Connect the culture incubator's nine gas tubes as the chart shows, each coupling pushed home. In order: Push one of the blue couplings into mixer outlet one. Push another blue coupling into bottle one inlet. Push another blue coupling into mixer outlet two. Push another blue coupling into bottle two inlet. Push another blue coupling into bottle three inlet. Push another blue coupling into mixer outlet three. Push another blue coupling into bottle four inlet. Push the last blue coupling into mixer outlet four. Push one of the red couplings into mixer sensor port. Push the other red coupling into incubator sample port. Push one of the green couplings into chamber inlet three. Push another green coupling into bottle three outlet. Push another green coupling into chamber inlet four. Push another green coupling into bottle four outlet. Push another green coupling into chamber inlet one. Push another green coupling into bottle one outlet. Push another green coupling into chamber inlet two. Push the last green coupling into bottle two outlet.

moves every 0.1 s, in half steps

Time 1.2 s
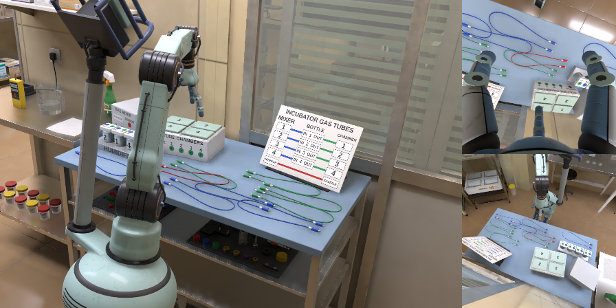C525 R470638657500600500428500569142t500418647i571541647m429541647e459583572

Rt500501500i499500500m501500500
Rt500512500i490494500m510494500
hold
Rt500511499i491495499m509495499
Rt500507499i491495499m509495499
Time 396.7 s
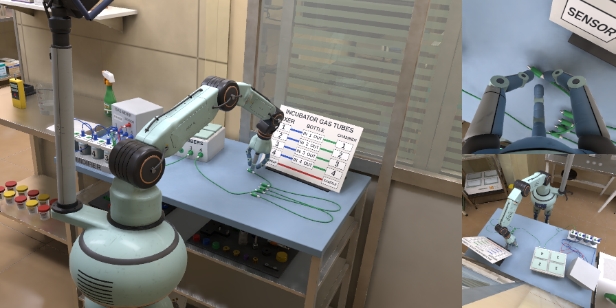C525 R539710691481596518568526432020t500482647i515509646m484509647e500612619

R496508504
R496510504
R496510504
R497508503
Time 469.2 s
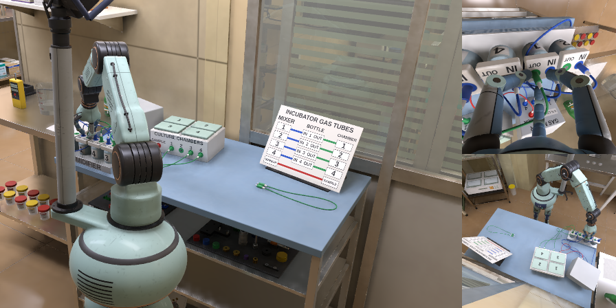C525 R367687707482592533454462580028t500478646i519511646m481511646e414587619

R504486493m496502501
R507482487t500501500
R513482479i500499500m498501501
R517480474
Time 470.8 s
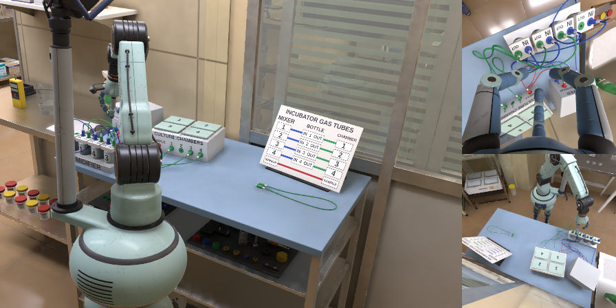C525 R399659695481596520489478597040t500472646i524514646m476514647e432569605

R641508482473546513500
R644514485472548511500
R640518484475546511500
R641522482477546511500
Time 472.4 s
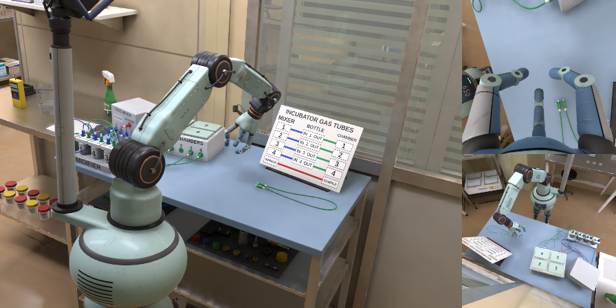C525 R520683674454589508588544519040t500472646i524514646m476514647e493590610

R624550465487550513500
R617556464489548511500
R603560470489546511500
R582558477490540510500
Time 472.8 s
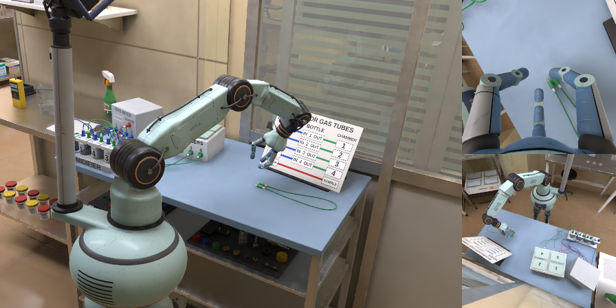C525 R544694667450585517584552484040t500472646i524514646m476514647e510607607

R562556483492534509500
R544550487493528507500
R530538490496520504500
R518526496497512503500
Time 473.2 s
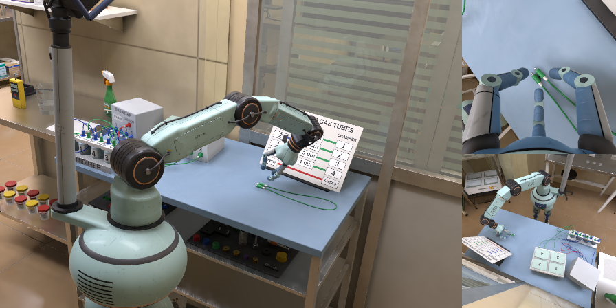C525 R553704664449583523576556467040t500472646i524514646m476514647e518620604

R508512497499506501500
hold
R500500500
hold
R500502500
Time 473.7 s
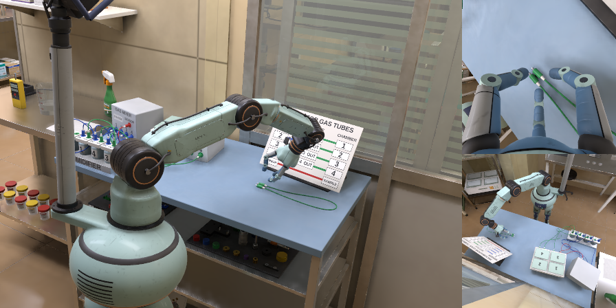C525 R554705664449583523575556465040t500472646i524514646m476514647e519622604

R500512500500502500500
R500524500500504500500
R500528500
R499526501
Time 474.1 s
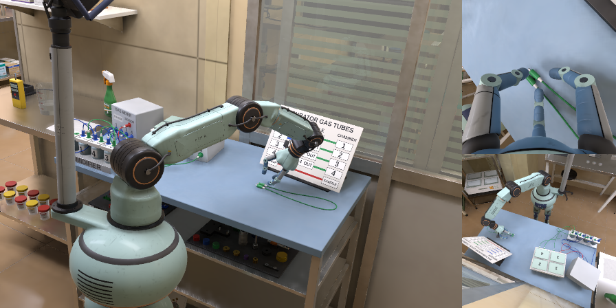C525 R554709664450583524575556464040t500472646i524514646m476514647e519624604

R497520500
R499514499
R497508500
R494504503
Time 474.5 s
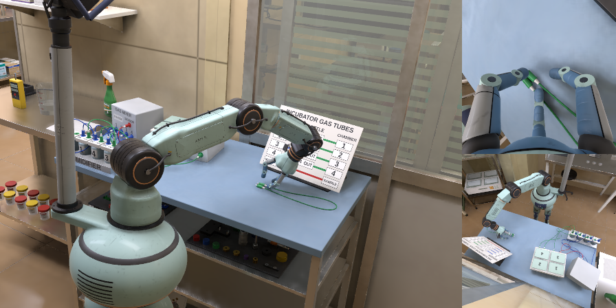C525 R553712664450583524575556464040t500472646i524514646m476514647e519626604

R489500503
R484500504
R480500503
R477500500
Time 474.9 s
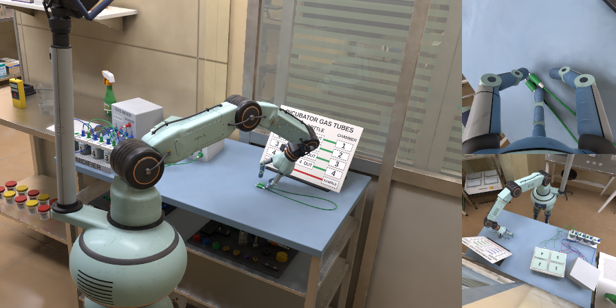C525 R550713665450583524575556464040t500472646i524514646m476514647e518623605

R477498500
R479500499
R480500494
R484500490
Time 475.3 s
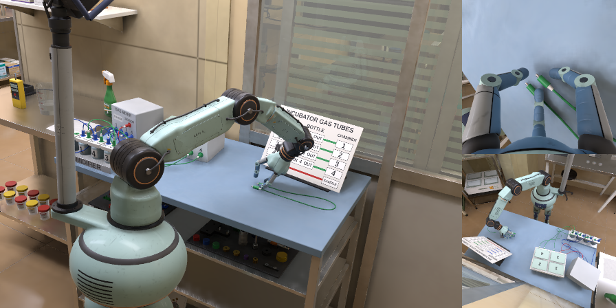C525 R545713664450583524575556464040t500472646i524514646m476514647e516617605

R490498490
R496496493
R500490497
R504484501500500497500t500505500i496497500m505497500
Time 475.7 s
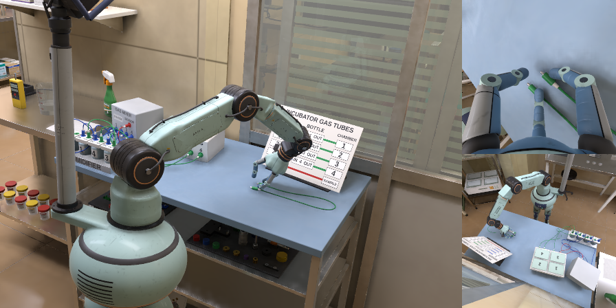C525 R544712663450583524575556464040t500472646i524514646m476514647e515615605

R510478501496500487500t500501500i499499500m502499500
R516478498490500479500t500505498i493496497m508496497
R516484498486500475500t500504500i496498500m504497500
R516494498486500472500t500503501
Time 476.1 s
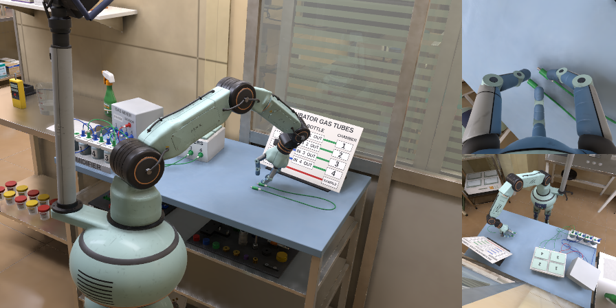C525 R547708663461590519581543461028t500477645i519511645m482511645e512608605

R516500498487500473500t500502501m502499501
R516502498489500477500t500504501i497498501m503499501
R508502500493500484500t500503499i497498499m504498499
R503502500t500508497i490494495m510494495
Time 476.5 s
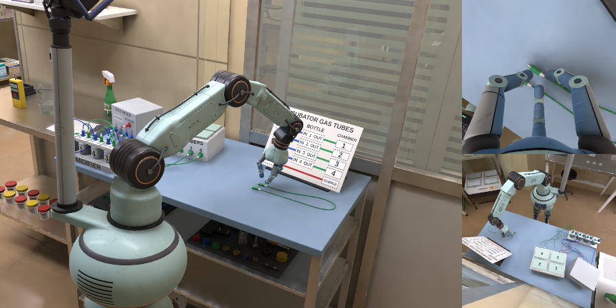C525 R550708662476596512587527458022t500481647i517510647m484509647e508604607

R501502499499500499500t500503499i497498499m503498499
Rt500506498i493496497m507496497
Rt500499501i502501501m499501501
Rt500497501i504502502m495503502
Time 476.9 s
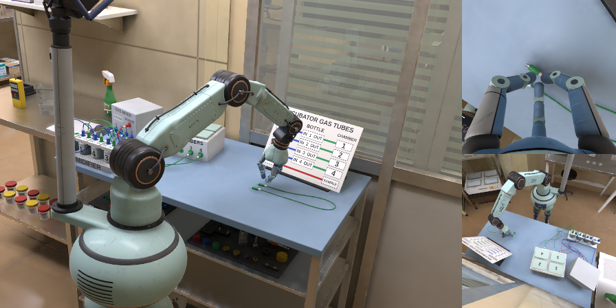C525 R551708662477597512587526458010t500485645i511507644m490506644e508604607

R500498500t500490502i510506503m489506503
R500488500t500491501i510505502m489506502
R500478500i507504501
R500472500
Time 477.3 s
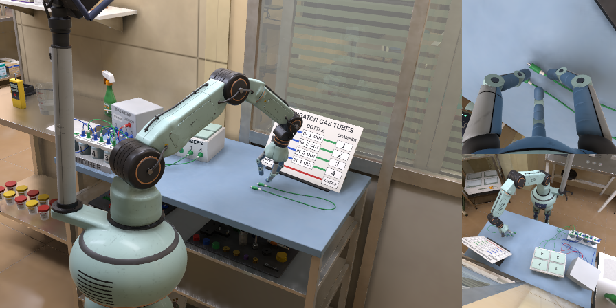C525 R551705662477597512587526458032t500476646i521512646m479512646e507602607

R500472500
R500478500
R500486500
R500492500
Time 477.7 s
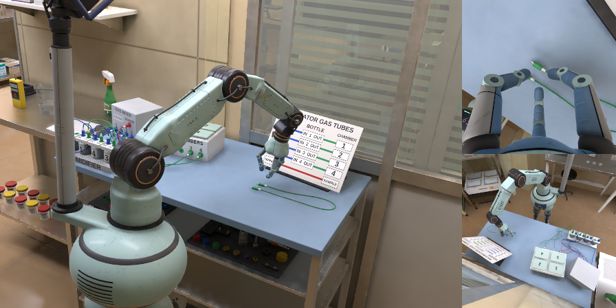C525 R551701662477597512587526458034t500475646i522513647m478513647e506600606

hold
hold
Rt500504500i496497500m504498500
hold
Rt500504500i496497500m504498500
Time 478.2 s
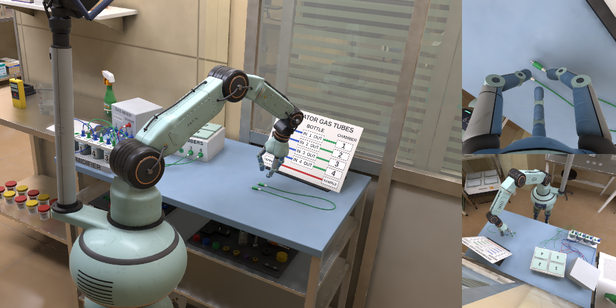C525 R551701662477597512587526458028t500478646i519511647m480511647e506600606

Ri498499500
Rt500503499i495497498m505497498
Rt500502500i498499500m502498500
Rt500504499i494497498m506497498
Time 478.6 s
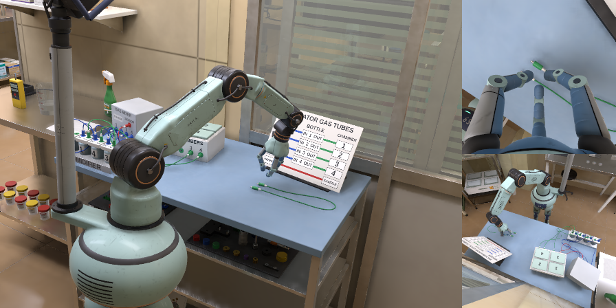C525 R551701662477597512587526458020t500481646i515508646m484509646e506600606

Rt500501501i500501501m500500501
Rt500503499i495497498m505497498
R500502500t500499501i502501501m498501501
R500506500
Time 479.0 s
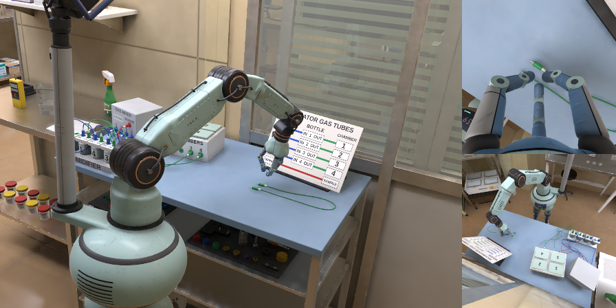C525 R551701662477597512587526458015t500483646i513507646m487508645e506600606

R500516500
R500526500
R500532500
R500530500
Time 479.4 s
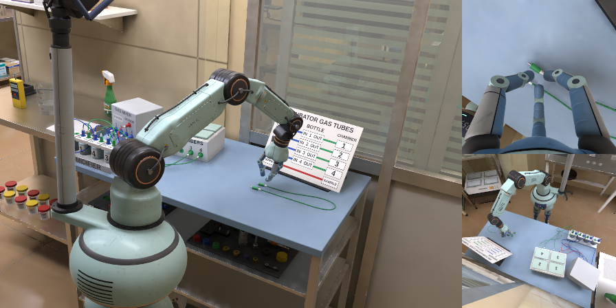C525 R551707662477597511587526458019t500482647i515509646m485509646e507603607

R500520500
hold
hold
hold
R497502500
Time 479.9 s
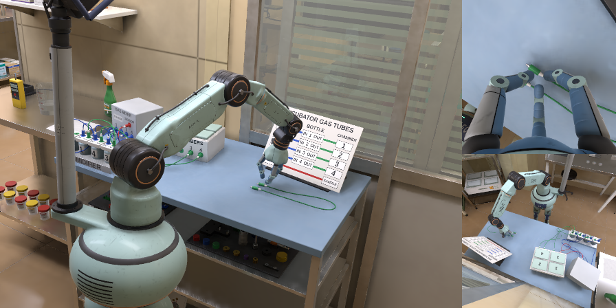C525 R551708662477597512587526458019t500482647i515509646m485509646e508604607

R494504503
R493506504500498500500
R493508501
R493510501
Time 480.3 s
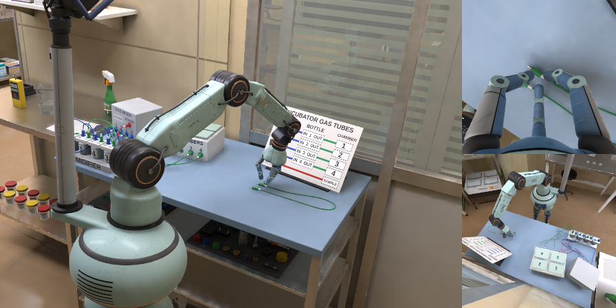C525 R549710662477597511587526458019t500482647i515509646m485509646e507604608

R492508503
R492508503
R493508504
R496508501
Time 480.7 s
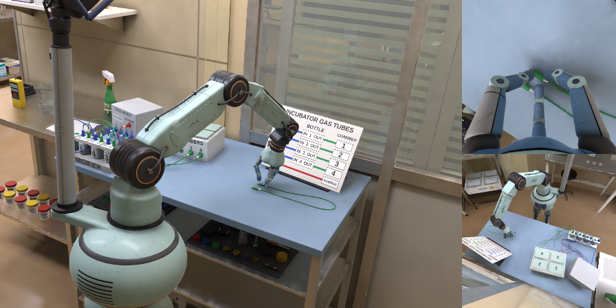C525 R548712663477597511587526458019t500482647i515509646m485509646e507604608

R499508501
R500508500
R500508500
R500506500
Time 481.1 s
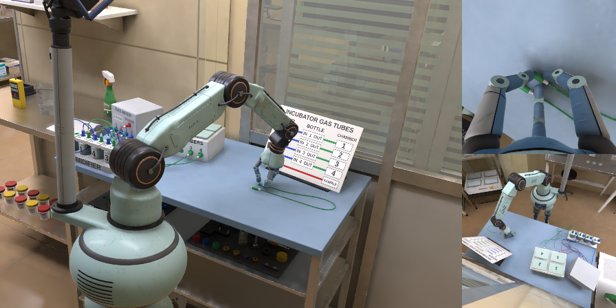C525 R547713663477597511587526458019t500482647i515509646m485509646e507605609

R500506500500498500500
R500506500
R500508500
R500500500
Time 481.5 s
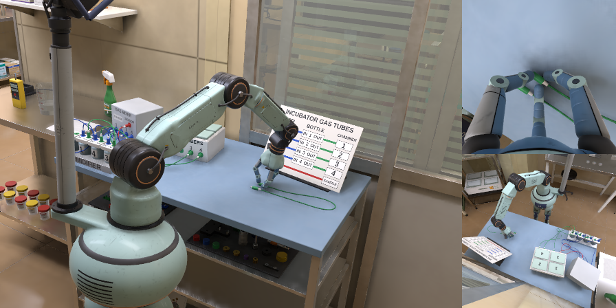C525 R547714663477597511588526459019t500482646i515509646m485509646e507606609

hold
hold
hold
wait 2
R500504500
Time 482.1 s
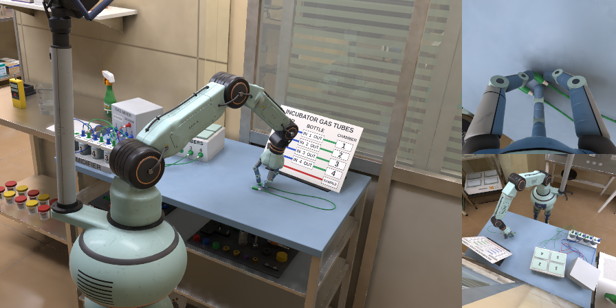C525 R547714663477597511588526459019t500482647i515509646m485509646e507606609

R500508500
hold
hold
R499506501
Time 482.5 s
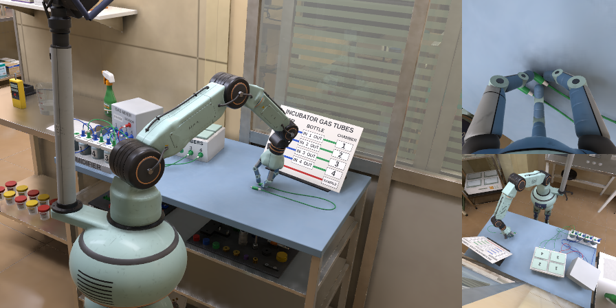C525 R547714663476597511588526459019t500482646i515509646m485509646e507606609

R496506501
R496506501
R496506501t500499501
hold
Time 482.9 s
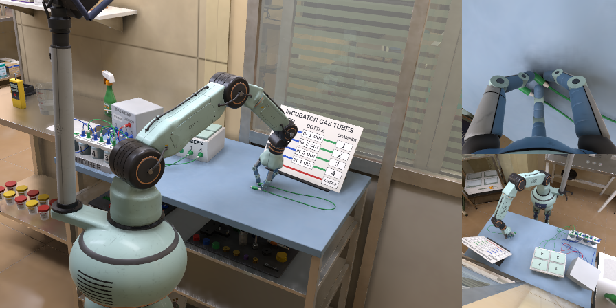C525 R547714664476597511588526459019t500483646i515509646m484509646e507606609

Rt500498501
hold
hold
hold
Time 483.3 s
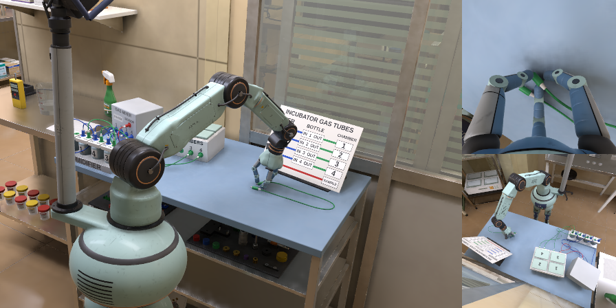C525 R546714664476597511588526459020t500480647i515509646m484509646e507606609

hold
Ri496498500m504498500
hold
Ri496498500m504498500
Ri496498500m502499500
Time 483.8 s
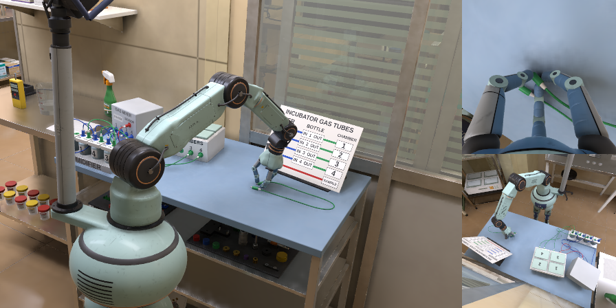C525 R547714664476597511588526459016t500480647i512507647m487508647e507606609

Ri496498500m499500500
Ri498499500
Rt500507497i493496496m509495496
hold
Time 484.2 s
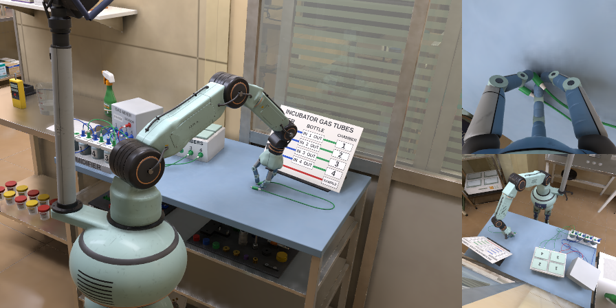C525 R546715664476597511588526459014t500481647i510506647m487507647e507606609

R500502500m508496496
R500494500t500507497i493496495m508496496
R501482499t500508497i492495495m509495495
R500466500i490495494m509494495
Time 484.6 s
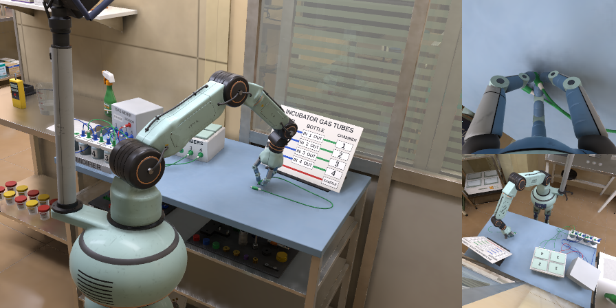C525 R547712664477597511588526459010t500485645i510504646m488506646e507605609

R500464500i489495494m511494494
R500480500t500506498i488495494m512494494
Rt500507497i488495493m513494493
Rt500508496i487495492m514493492
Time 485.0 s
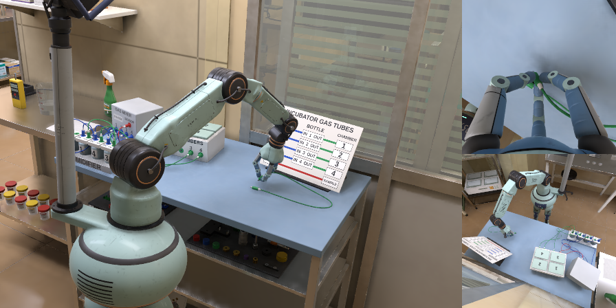C525 R547708664477597511588526459009t500485645i509504645m489506646e506602608

Rt500509496i486494492m515493492
R497496503500502500500i485494491m516492491
R490484507501506499500t500510495i484493490m517491489
R482470513503512497500t500511495i483493490m518491489
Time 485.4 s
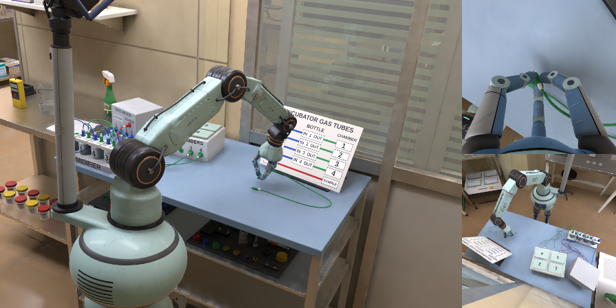C525 R545706665478597513586526457008t500485645i509504645m489505646e505601608

R473456519506516497500t500511494i482492489m519491488
R463448526507520496500t500512494i481492488m520490487
R448446536508526494500t500513493i480492487m521489486
R432448543511530494500i479491486m522489485
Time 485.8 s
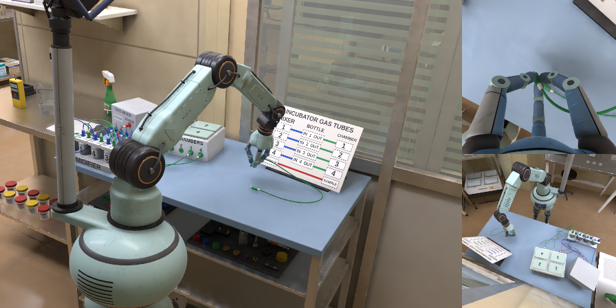C525 R536695672484596522579526444008t500486645i509504645m489506646e497589606

R418456549513532496500t500514492i478491485m523488484
R414470550513534496500i477490484m524488483
R413484549514534494500t500515491i476490483
R410490549516532496500m525487482
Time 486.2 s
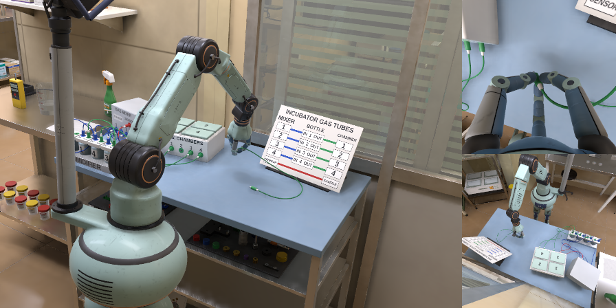C525 R517689682495594534563529429007t500486644i508504645m489506646e483578605

R406496547517532497500
R403500544517534497500
R403504542520532497500
R403506542521532498500
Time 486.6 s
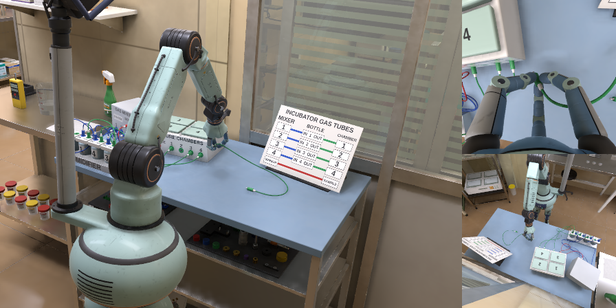C525 R497689692507588547545539420007t500486644i508504645m489506646e470573606

R403510539524532498500
R401514537525532500500
R404518534527532501500
R408520533530530501500t500515492i475490482m526487481
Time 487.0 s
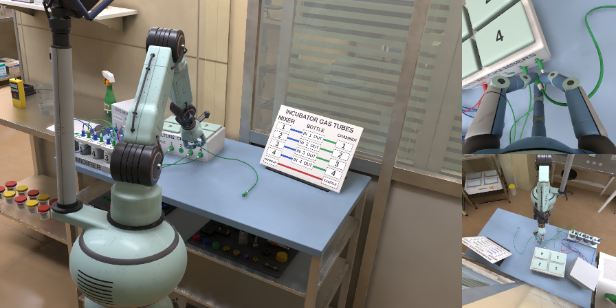C525 R476692700520578560525555420007t500486644i508504645m489506646e458574611

R414524530533528501500
R424534526533528501500
R436542522533526501500
R448544516531524503500
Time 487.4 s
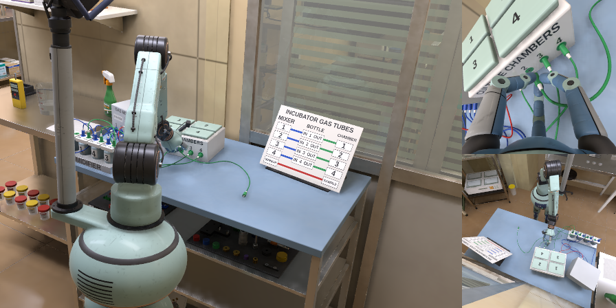C525 R461700706532562571509573432007t500486644i508504645m489506646e446582621

R462542513530520501500
R476538510525516500500
R486532509520514500500
R493524507516510501500
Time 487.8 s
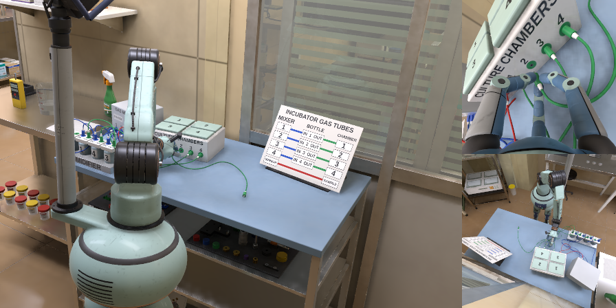C525 R456707708540550576500583445007t500486644i508504645m489506646e438594629

R497518506513508501500
R499512504508504500500
Rt500514493i475491483m527488481
Rt500516491i477487483m525486482
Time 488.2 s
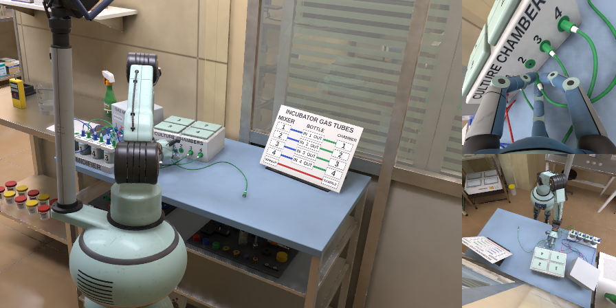C525 R456709709542546578499586449007t500486645i508505645m489506646e436598632

hold
hold
R501500501
R503500506500502500500
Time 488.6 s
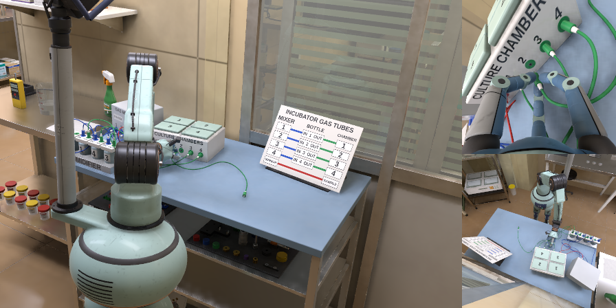C525 R456709709542546578499586449007t500486645i509504645m489505646e437598632

R504502510
R504502510
R506500511
R506500511
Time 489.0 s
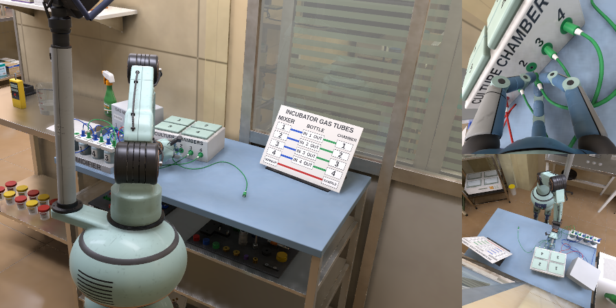C525 R457709712543546578499586449007t500486645i509504645m489505646e437599633

R506502508
R506500508
R504500510
R504500510
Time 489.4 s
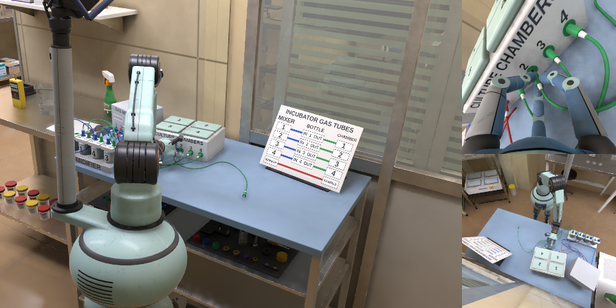C525 R458709714543546577499586449007t500486645i509504645m489505646e438600633

R504500510
R503500508
R501500507
R503502508
